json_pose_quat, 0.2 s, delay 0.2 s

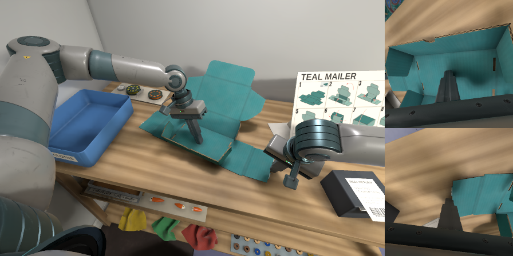R 535 -82 21, 35 4 -93, 24 96 13, 0. L 553 197 15, -2 -37 -93, 8 93 -37, 0. Base. Head 24 44. Camera 128 45 524, 66 28 -70, 40 -92 1
{"right": {"position": [0.535, -0.082, 0.021], "rotation": [0.176, 0.130, 0.975, 0.044], "gripper": 0.000}, "left": {"position": [0.553, 0.197, 0.015], "rotation": [0.002, -0.041, -0.982, 0.187], "gripper": 0.000}, "base": [0.000, 0.000, 0.000], "head": [0.411, 0.771]}

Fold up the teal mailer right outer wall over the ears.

{"right": {"position": [0.540, -0.056, 0.053], "rotation": [0.048, 0.148, 0.964, 0.216]}, "left": {"position": [0.550, 0.194, 0.005], "rotation": [0.007, -0.040, -0.981, 0.191]}, "head": [0.414, 0.770]}
